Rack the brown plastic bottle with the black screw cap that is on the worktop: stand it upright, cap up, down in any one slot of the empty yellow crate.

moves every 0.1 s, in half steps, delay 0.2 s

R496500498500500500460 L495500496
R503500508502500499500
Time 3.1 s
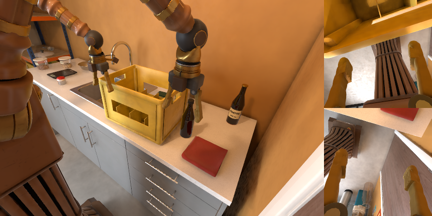C534 R516570345499600500581501442100e456472313 L430587419500600500581500442100e366487409

R511506529503500498500
R522512561506500495500
R531520591510500493500
R537526614512500489500
R542530623515500487500
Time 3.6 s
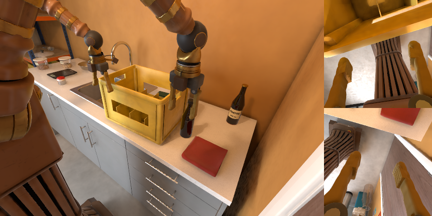C534 R519571353501600503581501442060e459474317 L430587418500600500581500442100e366487409

R542532627518500487500
R543534629519500486500
R543538629521500485500
R543540629521500485500
R541544626519500486500
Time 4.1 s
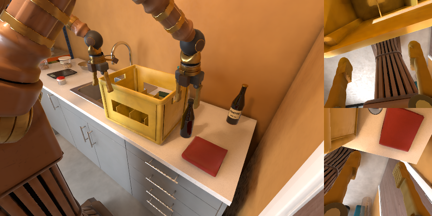C534 R528578377509599513581500442060e466483329 L430587418500600500581500442100e366487409

R540546624518500487500
R534544609516500488500
R527538586513500491500
R516526557
R507514530
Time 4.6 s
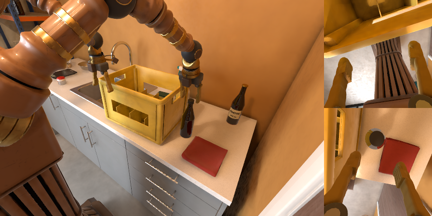C534 R535587400516596523581500442060e471497341 L430587419500600500581500442100e366487409

hold
hold
hold
hold
hold
